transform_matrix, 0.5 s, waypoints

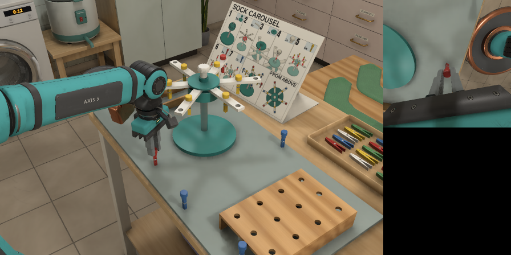R 412 241 75, 0 0 -100, -72 -69 0, 17. Camera 297 -625 807, 20 77 -61, 96 -27 -3
matrix: 0.689 -0.724 0.001 0.412 -0.724 -0.689 -0.001 0.241 0.002 0.000 -1.000 0.075; gripper: 0.017

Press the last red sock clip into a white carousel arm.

matrix: 0.726 -0.688 0.018 0.432 -0.688 -0.726 -0.019 0.180 0.026 0.001 -1.000 0.202; gripper: 0.000
